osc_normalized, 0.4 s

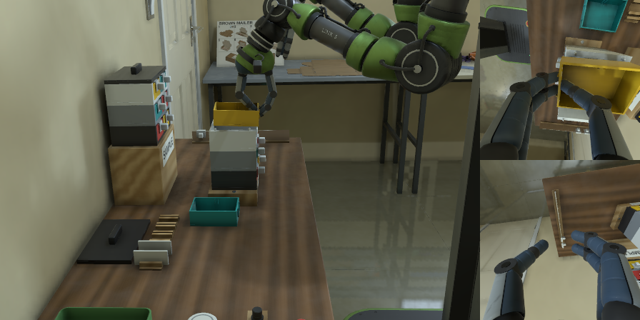R 406 -426 297, 24 0 -97, 3 100 1, 35, tips 0 -27 146, 12 25 147, -12 25 147. L 473 -9 225, -4 0 -100, 100 1 -4, 0, tips 0 7 144, 12 -7 146, -12 -7 146. Base. Camera 440 1188 542, 6 -94 -35, -100 -6 -3

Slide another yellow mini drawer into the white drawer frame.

[0.000, 0.000, 0.000, 0.000, 0.000, 0.000, 0.44, 0.000, 0.000, 0.000, 0.000, 0.000, 0.000, 0.000, 0.000, 0.000, 0.020, 0.009, -0.041, -0.113, 0.071, -0.055, 1.00, 0.000, 0.000, 0.000, 0.000, 0.000, 0.000, 0.000, 0.000, 0.000, 0.000, 0.000, 0.000]
